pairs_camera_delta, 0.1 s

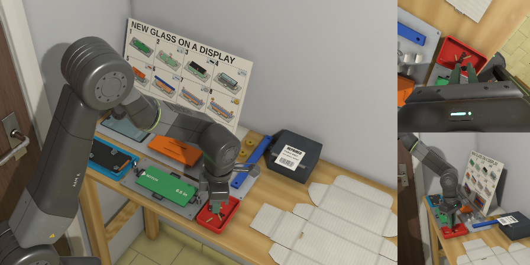R 43 190 1257, -3 72 70, 6 70 -72, 15. Camera 1051, 2 -72 -69

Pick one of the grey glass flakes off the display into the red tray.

position x=+1 y=+15 z=+13 rotation rx=-0.2 ry=+0.2 rz=-0.3 grip=-2
